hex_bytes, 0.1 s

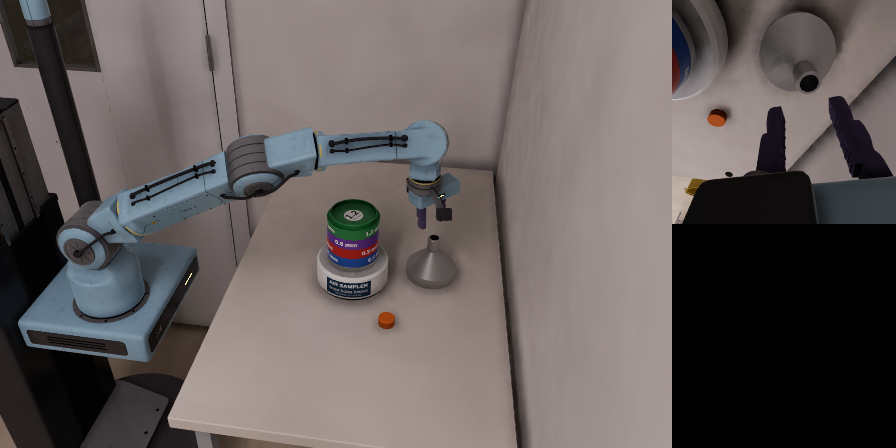R 182 739 1054, 7 100 6, 86 -9 50, 36. Base. Camera 890, 0 58 82, 100 0 0

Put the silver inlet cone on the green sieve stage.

7F58068547F67F6800800800800800
